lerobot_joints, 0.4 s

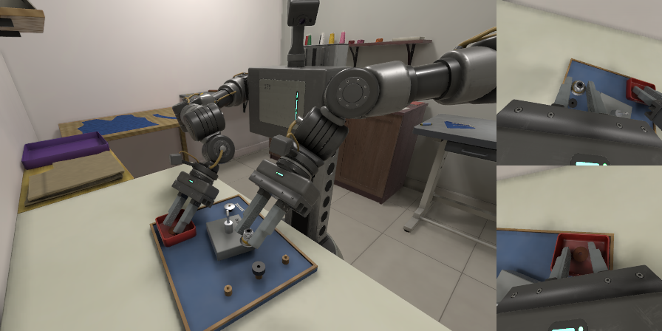R joints 81 -14 -78 65 -75 -57 -32, 652 127 32, 73 8 -68, 11 -99 0, 34. L joints 121 58 -121 119 -48 -26 -43, 615 353 124, 75 -8 -66, -10 -99 0, 28. Torso joints 577. Camera 816 581 388, -60 -68 -42, -74 67 -3
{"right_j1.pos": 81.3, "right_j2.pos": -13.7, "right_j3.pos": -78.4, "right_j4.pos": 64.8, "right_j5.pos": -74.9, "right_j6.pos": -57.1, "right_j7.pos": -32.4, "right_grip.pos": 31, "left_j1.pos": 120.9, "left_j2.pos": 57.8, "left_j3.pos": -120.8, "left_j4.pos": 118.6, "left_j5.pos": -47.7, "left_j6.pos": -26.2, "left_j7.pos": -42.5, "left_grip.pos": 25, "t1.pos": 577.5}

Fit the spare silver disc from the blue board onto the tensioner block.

{"right_j1.pos": 83.3, "right_j2.pos": -12.9, "right_j3.pos": -75.7, "right_j4.pos": 68.4, "right_j5.pos": -79.7, "right_j6.pos": -56.3, "right_j7.pos": -30.6, "right_grip.pos": 31, "left_j1.pos": 120.9, "left_j2.pos": 57.8, "left_j3.pos": -120.8, "left_j4.pos": 118.7, "left_j5.pos": -47.7, "left_j6.pos": -26.2, "left_j7.pos": -42.5, "left_grip.pos": 20, "t1.pos": 577.5}
